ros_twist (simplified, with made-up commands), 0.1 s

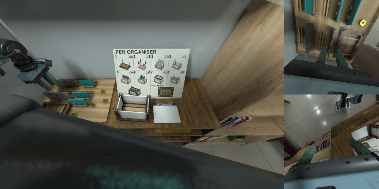R 290 -321 359, 0 0 -100, 0 100 0, 110. L 359 603 139, -1 0 -100, -96 -27 1, 28. Base. Head 15 53. Camera 141 19 542, 58 15 -80, 26 -97 0

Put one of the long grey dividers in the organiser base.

right_twist: {linear: {x: 0.000, y: 0.000, z: 0.000}, angular: {x: 0.00, y: 0.00, z: 0.00}}
right_gripper: {position: 0.110}
left_twist: {linear: {x: -0.001, y: 0.001, z: -0.070}, angular: {x: 0.00, y: 0.00, z: 0.00}}
left_gripper: {position: 0.028}
cmd_vel: {linear: {x: 0.000, y: 0.000}, angular: {z: 0.00}}
head: {pan: 0.00, tilt: 0.00}
